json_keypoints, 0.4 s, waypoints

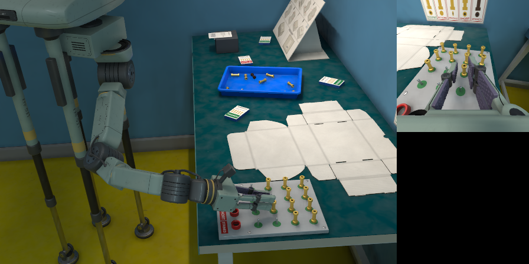R 865 -310 61, 76 54 -35, 58 -82 0, 22. Base. Camera 1121 -1182 839, -38 76 -53, 91 41 -7
{"arm": {"points": [773.1, -375.0, 103.3, 852.5, -292.8, 61.3, 876.9, -327.1, 61.3]}, "base": [0.0, 0.0, 0.000]}

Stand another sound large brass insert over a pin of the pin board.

{"arm": {"points": [757.9, -252.5, 177.8, 804.1, -161.7, 111.0, 833.5, -191.1, 104.6]}}
